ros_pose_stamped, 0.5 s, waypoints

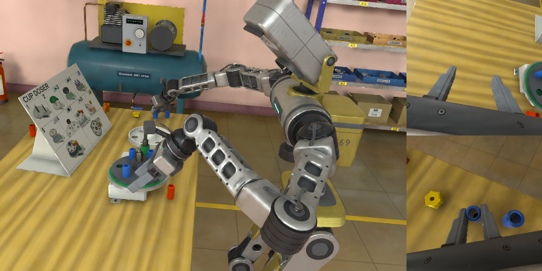R 531 -652 40, 40 -51 -76, -78 -62 0, 23. L 479 260 241, 67 -6 -74, -9 -100 0, 60. Base. Camera 363 1054 761, -4 -90 -44, -100 0 9
right_pose: {position: {x: 0.5315, y: -0.6517, z: 0.0400}, orientation: {x: 0.846, y: -0.408, z: 0.309, w: 0.150}}
right_gripper: {position: 0.0225}
left_pose: {position: {x: 0.4789, y: 0.2604, z: 0.2412}, orientation: {x: 0.933, y: -0.040, z: 0.359, w: 0.015}}
left_gripper: {position: 0.0603}
base: {forward: 0.0000, left: 0.0000, turn_left: 0.000}

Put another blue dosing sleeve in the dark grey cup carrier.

right_pose: {position: {x: 0.5343, y: -0.6480, z: 0.0520}, orientation: {x: 0.848, y: -0.404, z: 0.309, w: 0.148}}
right_gripper: {position: 0.0182}
